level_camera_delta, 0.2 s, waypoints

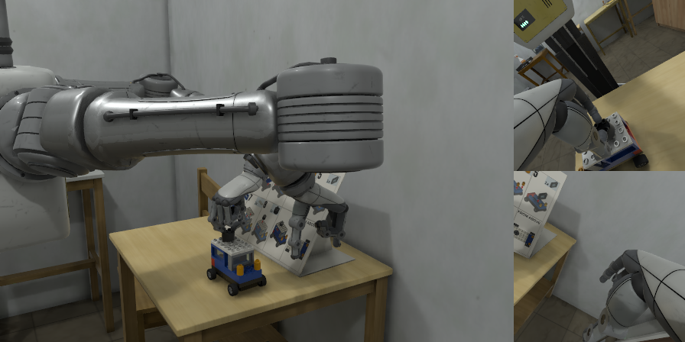R 112 371 874, -4 100 8, 88 0 47, 56, tips 11 2 134, 16 100 136, 7 47 80, -11 43 71. L -70 441 1129, -4 100 1, 80 3 59, 6, tips 17 -35 122, 18 -66 124, 7 -48 72, -11 -45 64. Base. Camera 566, 0 25 97, 100 0 0

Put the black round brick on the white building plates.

R500500500500500500499t500500500m500500500r500500500 L501502500500500500494t500497499i500503499m500500500r500500500 B500500500
